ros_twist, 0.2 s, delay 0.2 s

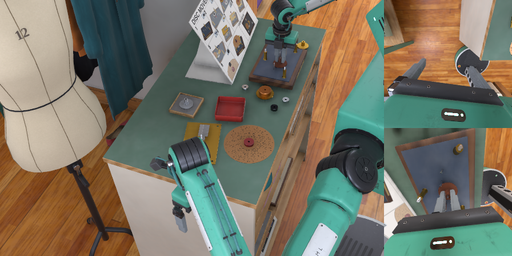R 529 -309 59, -1 0 -100, -98 -20 1, 13. L 348 488 224, 0 0 -100, 0 -100 0, 110. Base. Camera -75 965 1209, 44 -52 -73, -82 -57 -9

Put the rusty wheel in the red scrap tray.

right_twist: {linear: {x: 0.000, y: -0.003, z: 0.075}, angular: {x: 0.00, y: 0.00, z: 0.00}}
right_gripper: {position: 0.000}
left_twist: {linear: {x: 0.000, y: 0.000, z: 0.000}, angular: {x: 0.00, y: 0.00, z: 0.00}}
left_gripper: {position: 0.110}
cmd_vel: {linear: {x: 0.000, y: 0.000}, angular: {z: 0.00}}
